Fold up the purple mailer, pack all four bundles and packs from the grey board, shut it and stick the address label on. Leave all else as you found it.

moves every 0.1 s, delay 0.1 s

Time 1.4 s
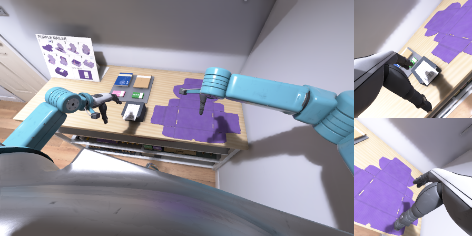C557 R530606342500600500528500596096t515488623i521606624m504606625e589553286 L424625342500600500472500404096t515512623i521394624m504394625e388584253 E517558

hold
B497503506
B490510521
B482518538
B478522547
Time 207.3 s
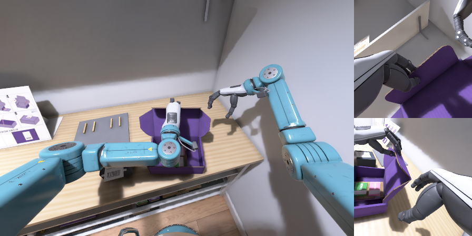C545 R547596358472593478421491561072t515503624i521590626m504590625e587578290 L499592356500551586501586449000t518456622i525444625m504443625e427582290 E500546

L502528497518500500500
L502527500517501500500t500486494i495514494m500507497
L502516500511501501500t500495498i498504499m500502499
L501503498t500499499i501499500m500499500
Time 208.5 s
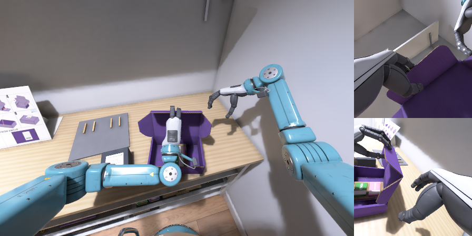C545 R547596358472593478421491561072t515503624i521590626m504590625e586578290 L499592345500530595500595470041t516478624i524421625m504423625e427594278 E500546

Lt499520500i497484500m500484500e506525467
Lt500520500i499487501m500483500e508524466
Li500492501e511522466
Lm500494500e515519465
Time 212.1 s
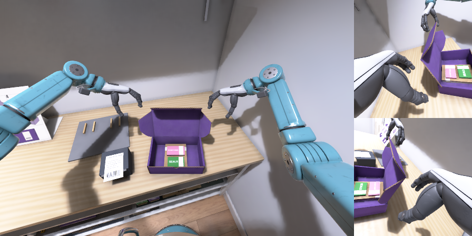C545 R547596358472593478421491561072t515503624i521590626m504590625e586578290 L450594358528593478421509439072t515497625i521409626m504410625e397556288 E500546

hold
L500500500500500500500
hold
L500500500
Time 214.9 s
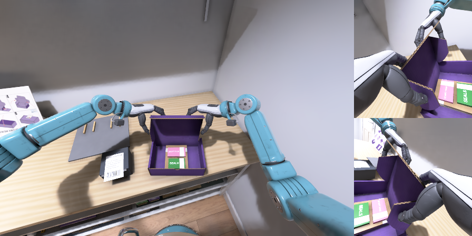C545 R521606345460591489430477568073t514503625i521590626m504590625e579597274 L479606345540591489431522432072t514497624i521409626m504410625e394567281 E500546

R503507481513498506500 L503507480513502494500
R503509476516497507500t501503500i500499500m500499500 L502510475516503493500t502498501
R503511477516496507500t500508500i500495500m500497500e503518461 L501511476516504492500
R503513479516494508500t500513500i500492500m500495500 L499513479516506492500
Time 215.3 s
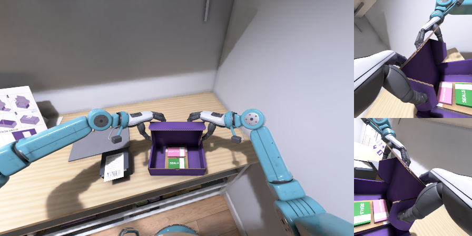C545 R522609337452587506431458559070t516505625i521589626m504589625e581605259 L480609337548587506431542441072t515496624i521409626m504410625e388572272 E500546

R503515480516493508500 L497516480515507492500i500501499
R504517481515492507500t499507500m500496500 L497518481515507492500
R505518483514491507500t499503500i500494500m500497500 L496519483515508493500
R506520485513489506500t499500499i500495500 L496520485514510494500
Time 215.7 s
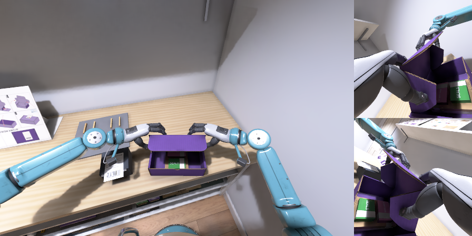C545 R523615330441578518431439539059t516511625i521587625m504584625e582608246 L479616329559579519431560460071t516496625i521410625m504410625e388583259 E500546

R506520487512489505500 L495520487513511494500
R504513492508493503500t499499500i500497500 L497513492508507496500t500499500
Rt499499500 L499505497
Ri500498500 L500501500
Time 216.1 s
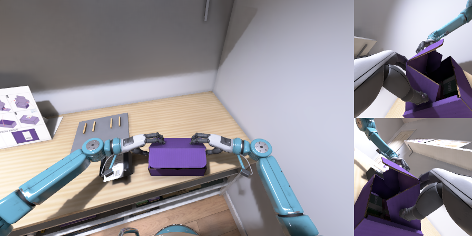C545 R524620326435573521431431525061t515509624i521586625m504583625e582609243 L478621326565573522431568475071t516496625i521410625m504410625e393591252 E500546

R499501500m500501500 Lt500499500
hold
Lt499500500
Ri501499500
L501500501
Rt501500500
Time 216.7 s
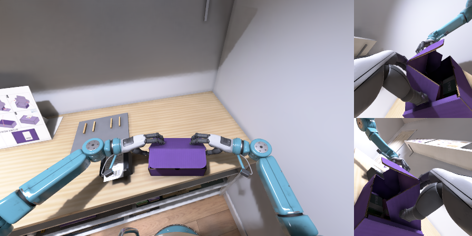C545 R524621326435573521431432525062t515508624i521586625m504584625e582609244 L478621326565573521431568475072t515497625i521410625m504410625e393591252 E500546

hold
hold
L494479499496495503500t500504500i500495501m500495500e479477504
Ri500499500 L488460497491491507500t500505500
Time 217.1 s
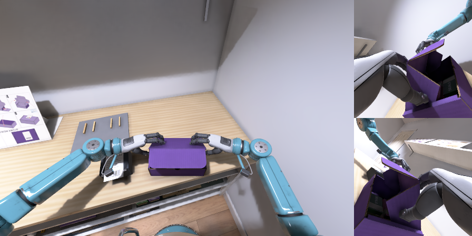C545 R524621326435573521431432525062t515508624i521587625m504584625e582609243 L477618326563575521431566471074t515498625i521409625m504409625e390587253 E500546

L489463496489489508500i500496500
L495478497489489507500
L498485497490490506500
L500487497491491505500e493480507
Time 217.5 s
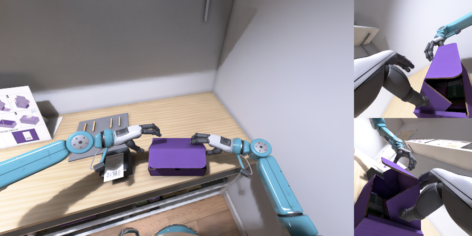C545 R524621326435573521431432525063t516508624i521587625m504584625e582609244 L473607324550584518430552451082t515502624i521405625m504405625e378567259 E500546

L501488497491491505500e499496502
L500488498489490507500
R500500500 L500485499488489508500
L500484499488488509500
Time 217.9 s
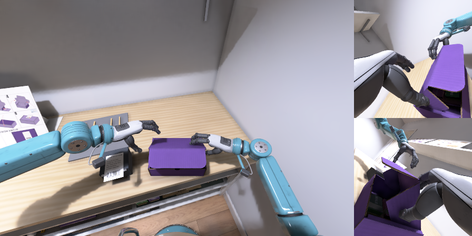C545 R524620326435573521431432525063t516508624i521587625m504584625e582609244 L473601323540591511434537435082t515502624i521405625m504405625e378566261 E500546

L500485499488487509500
L502487499488487508500
L507490499488488508500
L515495500488488509500
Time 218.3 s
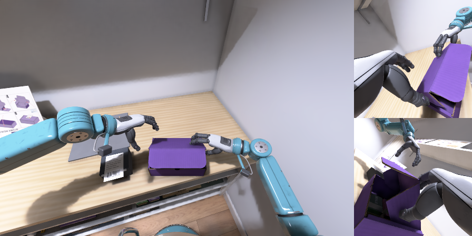C545 R524620326435573521431432525063t516508624i521587625m504584625e582609244 L474596322527596501444517419082t515502624i521405625m504405625e383567269 E500546

R500500500 L524501501488488509500
R503490504i500499500 L528505502489488509500
R507479509t500499500i500501500 L530507502488488509500
R507478515500498496500t500499500m500501500 L530507502488488509500
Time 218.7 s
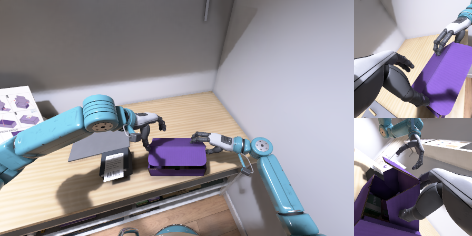C545 R526616328435573521431432525064t516507624i521587625m504584625e584608246 L484597322516598487459495409082t515502624i521405625m504405625e399570284 E500546

R503485519499495490500t500498500i500502500m500503500 L530507502488488509500
R498494522497493486500t500497500i500503500m500504500 L530507503489488509500
R496500524497493483500t500495500i500504500m500507500 L530508503489488509500
R495502525497493482500 L525511500490490507500
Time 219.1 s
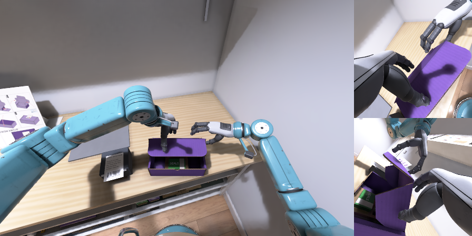C545 R526613336448585513418447520071t516504624i521590625m504588625e586602261 L497601323507596472478474406082t515502624i521405625m504405625e420570295 E500546

R495502525497493482500 L519516497493493505500
R494502525497493483500 L511521494496496503500
R494503524497493483500 L504523492
R493504523497492483500 L501517494
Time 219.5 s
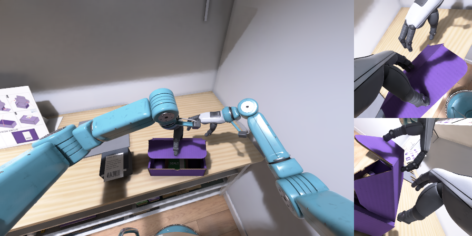C545 R524615347471595505405470512075t516502624i521592625m504592625e583592279 L502608321504594466486467407083t515502624i521404625m504405625e428573296 E500546

R492506520498493483500 L500509497
R486514516498494486500
R478525512499496491500 L500501499
R473533506
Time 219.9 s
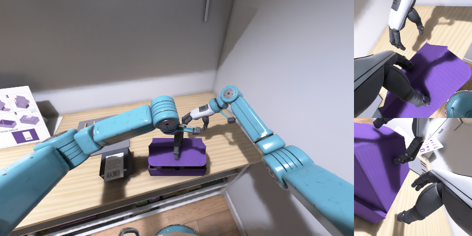C545 R519622353490599499401490504075t516502624i521592625m504592625e573583291 L502610320504594466486467407083t515502624i521404625m504405625e428574295 E500546

R471538499501500498500
R477535495
R484528494
R492517496
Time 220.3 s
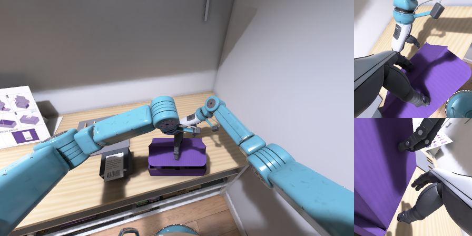C545 R510636352492600500400492504075t516502624i521592625m504592625e564585290 L502610320504594466486467407083t515502624i521404625m504404625e428574295 E500546

hold
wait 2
R500500500
L500501499500500500500
R500500498 L499505498505500499500m500501501
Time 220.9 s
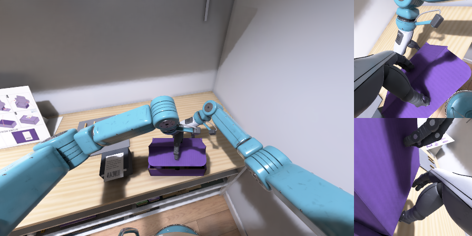C545 R509638352492600500400492504075t516502624i521592625m504592625e564586289 L502610320504594466486467407083t515502624i521404625m504404625e427574295 E500546

R500500497 L499511496512500499500
R500500496 L499515496515499498500
R500500495 L500516499515499498500t500499500e490509492
Ri501500500 L500516506511500499500e493505494
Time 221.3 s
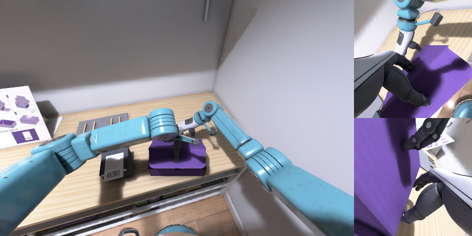C545 R509637351492600500400492504075t515502624i520592625m504592625e565587288 L502615319506598483486484402084t515503624i521404625m504405626e424578292 E500546

L500516512506500499500t500497500e497503496
L499515516502500500500m500500499
Rt500500501 L499514518499500500500t500495501
Rt500501500 L500509513t500493501
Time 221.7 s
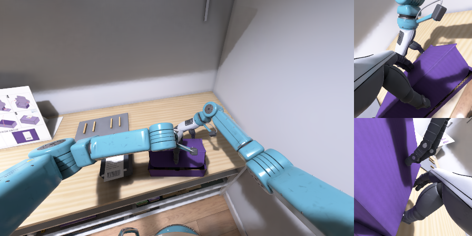C545 R509638350492600500400492504075t515502624i521592625m504592625e565587288 L502621324507599489486490402086t516506624i521404625m504405625e423579291 E500546

L499504507t499492501m500499500
Rt502501500i502500500 Lt499490501
Rt502500500i503500500 L499504505
Lt499490501
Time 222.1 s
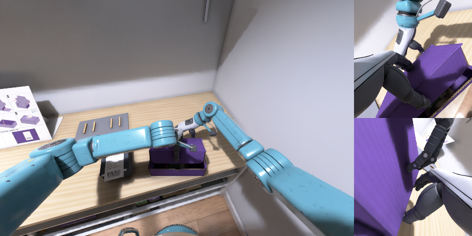C545 R509638351492600501400492504074t513502624i520592625m504592625e565587288 L502622326507599489485490402086t516505624i521404625m504404625e424579292 E500546

Rt503500500 Lt498490502
Ri503500500 Lt498489502m500501501
Rt504499500i504500500 L499505504502500500500i500501501
L499510501508500500500t499486502m500501500
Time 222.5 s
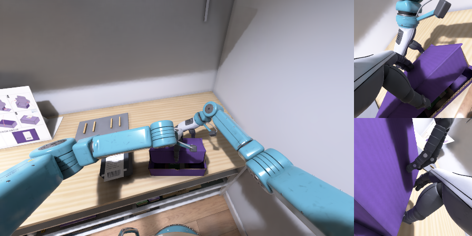C545 R509638351492600501400492505074t514502624i520591625m504592625e565587288 L503622326507599489485490402087t515507623i521404625m504404625e423579291 E500546

L498515497514499499500t499485502i500501500
Ri503501501 L498515493517499498500t499489502
Rt504498500i504502501m500501500 L498513491517500498500t499489502i500501500
L499510490515499500500t500493501i500500501m500500501
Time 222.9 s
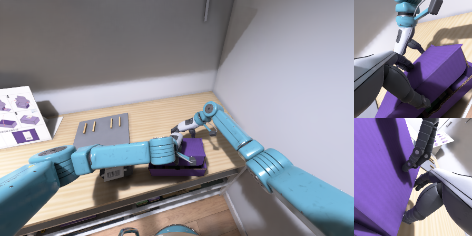C545 R509638351491600500400491505075t515502624i521592626m504592625e565587288 L502626323509599509486510402085t515505624i521405625m504404625e421585286 E500546

Rt503496500i503503500m500502500 L500508489510498501500t500499501i500497500m500497500
Rm500502500 L501506490503498501500t500503500i500496500m500496500
Rt501496500i501504499m500503500 L501505492496499501500t500504500i500496499m500496499e504501501
Rt500497500i500504499 L500506493491499501500t500503500i500497500m500497500e503498503
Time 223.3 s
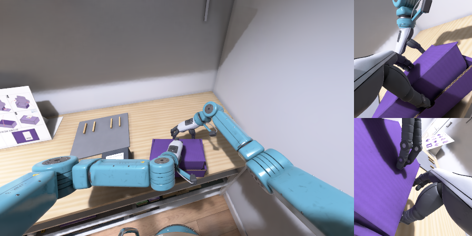C545 R509638350492600500400492504081t517498624i523594626m504594625e565587288 L502628319508598519488520403092t515507624i521399625m504399625e422588284 E500546

L500508494489500501500t500503500i500497500m500497501
Rt499499500 L500511495489500500500
Ri499501500 L500511497492500500500m500501501
L500508498495500500500i501500500m501503501
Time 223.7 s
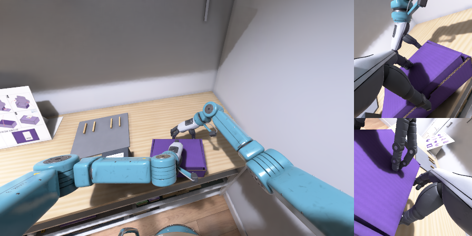C545 R509638350492600500400492504085t516496624i523597625m504596625e565587288 L502631317507600507488507401096t515509624i521397625m504393625e422587284 E500546

Rt499501500 Li500499500
Ri499500500 Li500499500m501505501
R500500500t499502500i500499500 Lm501506501
R500494500i500499500 L499499500498501500500t500494501i500503501
R500476500i500499500 L494485502498504500500t500489500i500508500m500511500
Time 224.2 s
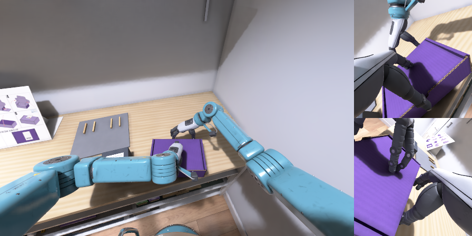C545 R509638350492600500400492504084t515497624i521597625m504596625e565587288 L502632317507600505488506401096t515509624i521398625m504393625e422587284 E500546

R503462499500502500500t500504500i500496500m500496500 L488474506499508501500t500487500i500510500m500513500
R511463496499506499500t500510500i500491500m500490500 L480477510499513502500t500490500i500509499m500512500
R520472492499510498500t500512500i500488500m500488500 L474487513499517502500t500495500i500509499m500513500e463475503
R526480490499513498500t500512500i500488500m500488500 L471493515499519502500t500495500i500504500m500505500e461473499
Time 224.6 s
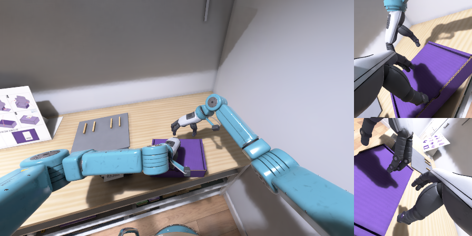C545 R512624349493600500401493510070t515504624i521590625m504589625e573588286 L496624319506600503474504403071t515495624i521410625m504409625e411579286 E500546

R530484489499515498500t500507500i500495500m500498500 L471494516499519502500t500496500i500505500m500505500e464474496
R531485488499516497500t500499500m500499500 L472494515500519502500t500495500m500501500e467474494
R532486488499517497500t500502500i500497500m500498500 L471494515500519501500t500501500i500501500
R531486488499516497500t500509500i500493500m500496500 L471493515499518501500t500496500i500503500m500502500
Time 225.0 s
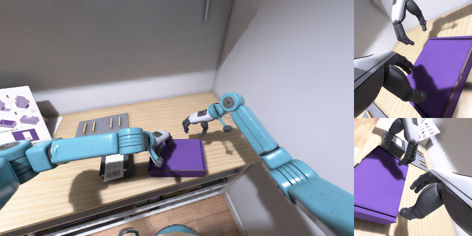C545 R525617344497600501405497532056t515511624i521582625m504583625e584591279 L484621326503600501448503415060t515490624i521415625m504414625e397568284 E500546

R527488490498514497500t499500500i500499500m500499500 L471493515499518502500t500501500i500501500m500501500
R516493495499508498500t500499500i500501500m500499500 L471494515500519502500
Rt500498500i500501500 L475495514500517502500t500501500i500499500
L485497508500509501500
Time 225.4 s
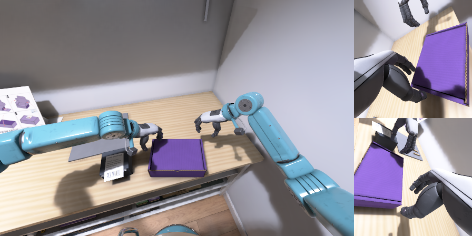C545 R534612341500600500412500547051t515514624i521580625m504580625e590592275 L471618332501600500427500432059t515491624i521417625m504415625e389559281 E500546

L495498503500503500500
hold
L501500500
B498500500
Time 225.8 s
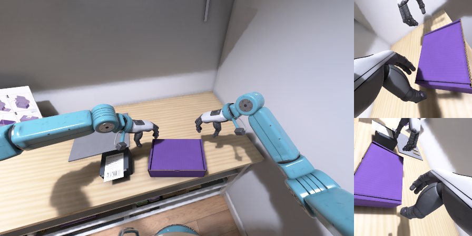C545 R534613341500600500412500547050t515514624i521579625m504580625e590592276 L469618333500600500423500436060t515491624i521416625m504415625e389558281 E500546

B488500500
R500500499 B473500500
B460500500
B457500501
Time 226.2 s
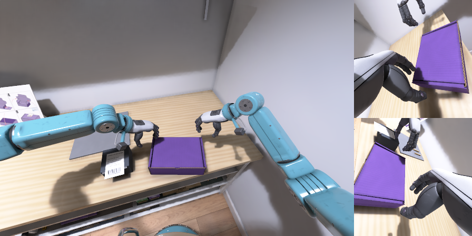C545 R534613340500600500411500547050t515514624i521579625m504580625e590591272 L469618333500600500423500436060t515491624i521416625m504415625e389558278 E500546

B465500501
B481500500
hold
hold
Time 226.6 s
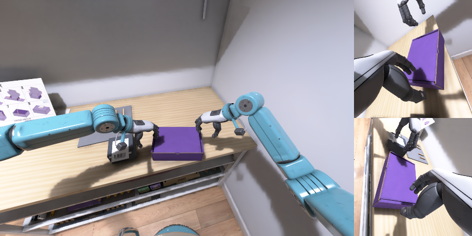C545 R534612341500600501412500547050t515514624i521579625m504580625e590592276 L469618333500600500424500436060t515491624i521416625m504415625e389558282 E500546

hold
hold
hold
R500500500 L500500500
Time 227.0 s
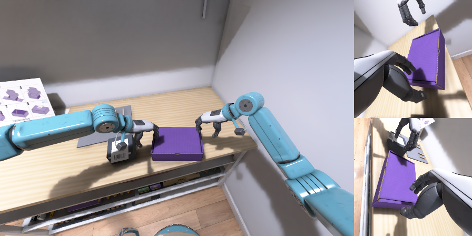C545 R534613341500600500412500547050t515514624i521579625m504580625e590592276 L469618333500600500424500436060t515491624i521416625m504415625e389558281 E500546

hold
hold
L494503494505495499500t500497500i500503500m500503500
L489505489511489497500t500491500i500509500m500509500
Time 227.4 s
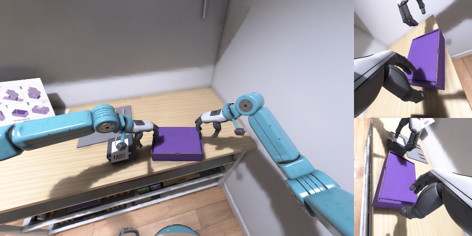C545 R534613341500600500412500547050t515514624i521579625m504580625e590592275 L469618333500600501424501435060t515491624i521416625m504416625e388559279 E500546

L487506486514487496500t500488500i500512500m500512500
L488506487514487495500t500489500i500511500m500512500
L488506488513488496500t500498500i500502500m500501500
L487506488513488496500t501489498i500508499m500503499
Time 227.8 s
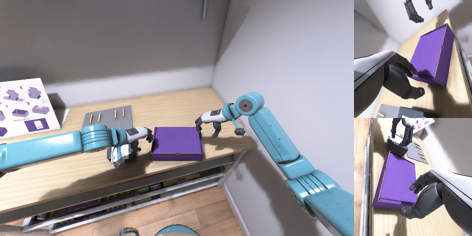C545 R534613341500600500411500547050t515514624i521579625m504580625e590592276 L464620328504598520438519424035t515479625i521429625m504429625e381566267 E500546

L487506487514487496500t500498500i500502500m500502500
L488506487514487496500t500494499i500505499m500504500
L489506488514487496500t501486496i500510497m500507498
L488507488514487496500t500501500i500499500m500501500
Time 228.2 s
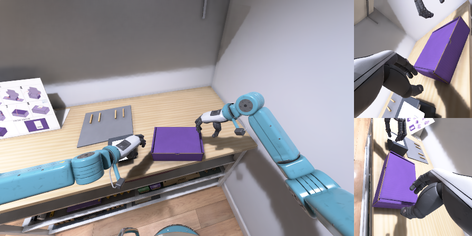C545 R534613341500600500411500547050t515514624i521579625m504580625e590592276 L459623323505592539454537419026t516473624i521433625m504431625e379573254 E500546

L488507487514487496500
L489506488514487497500i500493502
L489507488514487497500
L488507488514488496500m500499500
